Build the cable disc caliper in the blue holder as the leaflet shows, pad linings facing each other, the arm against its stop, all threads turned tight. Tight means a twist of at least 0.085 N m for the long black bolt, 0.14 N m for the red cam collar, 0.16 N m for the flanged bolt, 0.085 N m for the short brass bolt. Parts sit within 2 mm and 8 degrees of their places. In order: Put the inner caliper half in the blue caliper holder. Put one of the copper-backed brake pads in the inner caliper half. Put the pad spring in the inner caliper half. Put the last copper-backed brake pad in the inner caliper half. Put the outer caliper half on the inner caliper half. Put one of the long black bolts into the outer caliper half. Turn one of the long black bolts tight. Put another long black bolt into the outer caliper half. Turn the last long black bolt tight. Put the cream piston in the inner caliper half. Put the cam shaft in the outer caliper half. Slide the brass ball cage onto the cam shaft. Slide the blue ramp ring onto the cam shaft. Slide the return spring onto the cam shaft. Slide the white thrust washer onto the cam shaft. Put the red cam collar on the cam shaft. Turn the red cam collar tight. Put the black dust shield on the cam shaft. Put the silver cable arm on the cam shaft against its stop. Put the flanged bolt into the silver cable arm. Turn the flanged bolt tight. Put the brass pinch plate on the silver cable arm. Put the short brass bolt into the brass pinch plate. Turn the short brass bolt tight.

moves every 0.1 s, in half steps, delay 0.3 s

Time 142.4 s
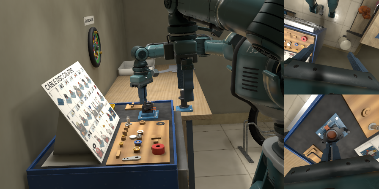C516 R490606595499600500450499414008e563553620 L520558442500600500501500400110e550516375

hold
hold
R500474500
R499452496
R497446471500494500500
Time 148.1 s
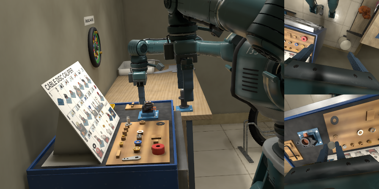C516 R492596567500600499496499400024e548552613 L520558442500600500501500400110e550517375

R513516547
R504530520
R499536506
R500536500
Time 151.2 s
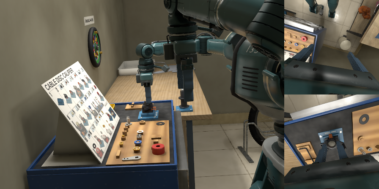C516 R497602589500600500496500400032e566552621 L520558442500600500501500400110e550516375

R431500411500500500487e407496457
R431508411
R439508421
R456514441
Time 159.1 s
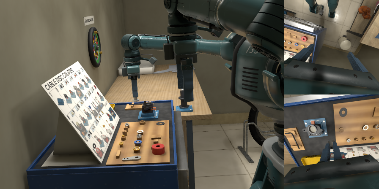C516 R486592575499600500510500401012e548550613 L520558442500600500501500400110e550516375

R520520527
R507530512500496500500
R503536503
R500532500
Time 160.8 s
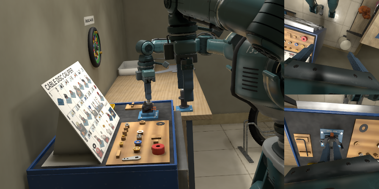C516 R496600589499600500523500403012e566552621 L520558442500600500501500400110e550516375

R500508500
hold
hold
hold
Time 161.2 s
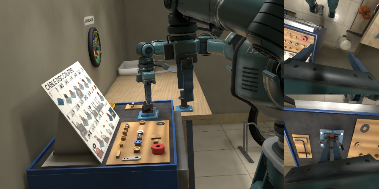C516 R496603589499600500523500403012e566552621 L520558442500600500501500400110e550516375

hold
hold
R500500500500500500510
R500500500500500500506
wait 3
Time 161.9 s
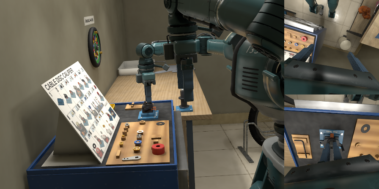C516 R496603589499600500523500403012e566553621 L520558442500600500501500400110e550516375

hold
R500476500
R499456490
R494462453500504500500e470490492
R488484411499508498500e448492484
R483502386500510500500
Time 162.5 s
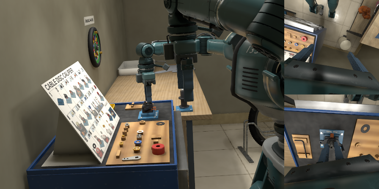C516 R496601589499600500523500403018e566552621 L520558442500600500501500400110e550516375

R483512373500510500514
R485514372500510500500
R485514372500512500500
R485514369499512498500e414502434 Le502500499
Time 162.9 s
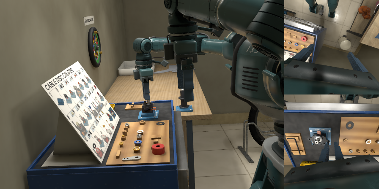C516 R495597573499600500519500402018e556551617 L520558442500600500501500400110e550516375

R483514371497512500500e416502424
R483512371498510501500e420506416
R485514372498510501500e426506408
R485514372500512500500e434504404
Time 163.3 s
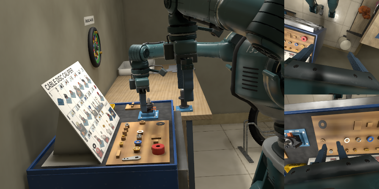C516 R492600545500600500511500401032e537553605 L520558442500600500501500400110e550516375

R486512374498512501500
R487514384498510501500
R488512404498508501500
R492520434
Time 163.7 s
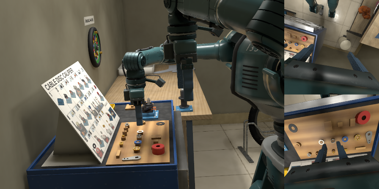C516 R488602518500600500502500400032e521553586 L520558442500600500501500400110e550515375

R495528463500502500500
R498532486
R499532496
R500522500
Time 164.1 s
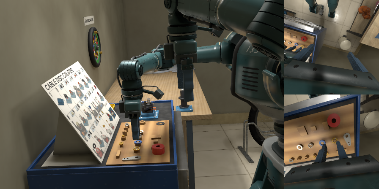C516 R486606497500600500496500400032e513556568 L520558442500600500501500400110e550516375

hold
hold
hold
hold
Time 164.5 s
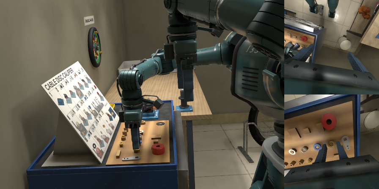C516 R486612494500600500496500400032e513559565 L520558442500600500501500400110e550516375

R500504503
R500508503
R498510501
R500510500
hold
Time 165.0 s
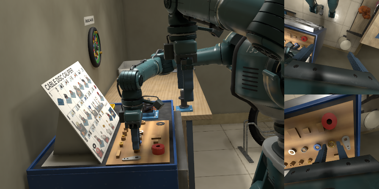C516 R486612495500600500496500400032e513559566 L520558442500600500501500400110e550516375

R500502500
hold
R500500500500500500468
hold
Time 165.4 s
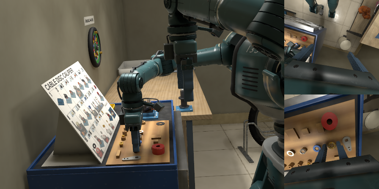C516 R486614495500600500496500400032e513560566 L520558442500600500501500400110e550516375

hold
hold
hold
hold
R500478500
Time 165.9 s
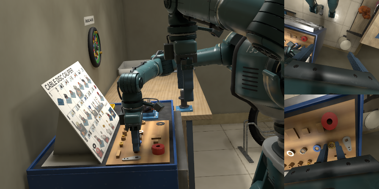C516 R486614495500600500496500400024e513560566 L520558442500600500501500400110e550516375

R500454503e498472504
R502444524e504468523
R505448550e511470545
R511464585
R514480611
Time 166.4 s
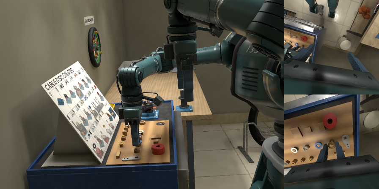C516 R486608496500600500496500400024e513557566 L520558442500600500501500400110e550516375

R516486625
R517488627
R516486625
R514486623e573486585
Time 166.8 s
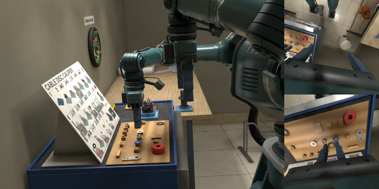C516 R488601515499600500496500400024e519553581 L520558442500600500501500400110e550516375

R516486625
R516486625
R517488627
R516488625
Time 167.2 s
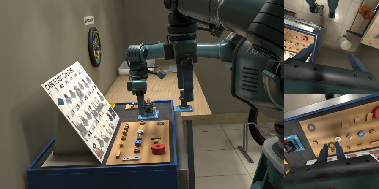C516 R491598542499600500496500400024e533552601 L520558442500600500501500400110e550516375

R514488623
R513488616
R512492596
R510500572
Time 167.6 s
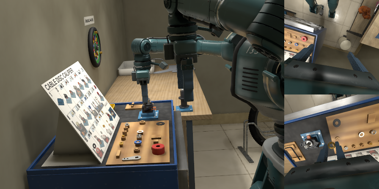C516 R494595569499600500496500400024e551551615 L520558442500600500501500400110e550516375

R506516542
R501524517
R499520506
hold
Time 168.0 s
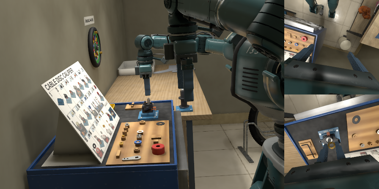C516 R497595588499600500496500400024e564551620 L520558442500600500501500400110e550516375

hold
hold
hold
hold
R502502499
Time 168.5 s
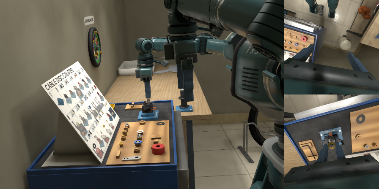C516 R497598589500600500496500400024e565552621 L520558442500600500501500400110e550516375

R502506499
R500508500
R500506500
hold
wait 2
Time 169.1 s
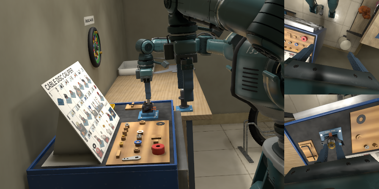C516 R497599589500600500496500400024e565552621 L520558442500600500501500400110e550516375

hold
R498502501500500484500e474494493
R497502500500500472500
R497502500499500477500
R500506500
R503504500
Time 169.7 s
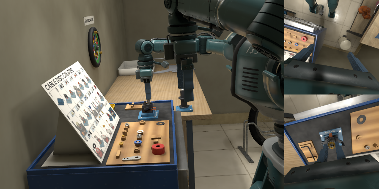C516 R497599589504600500496500400024e564552620 L521558442500600500501500400110e550516375

R503502500500500503500
R500500500501500507500
R500500500500500513500
R501502502501500517500
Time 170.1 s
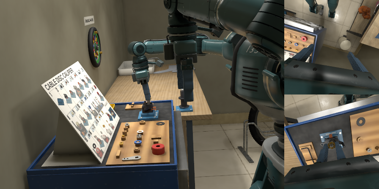C516 R497600589514599500496500400024e559552618 L521558442500600500501500400110e550516375

R500502500500500516500
R499500498501500510500
hold
hold
